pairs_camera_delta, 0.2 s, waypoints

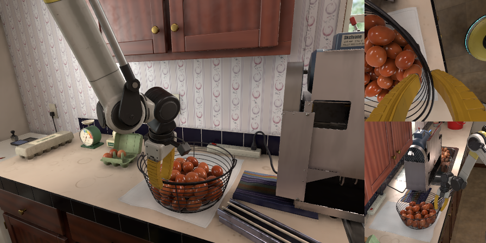R -62 182 663, -4 86 51, -47 43 -77, 20. Camera 492, -5 -96 -28

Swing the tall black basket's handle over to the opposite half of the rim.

position x=-1 y=+6 z=-1 rotation rx=+0.2 ry=-0.1 rz=+0.5 grip=-1
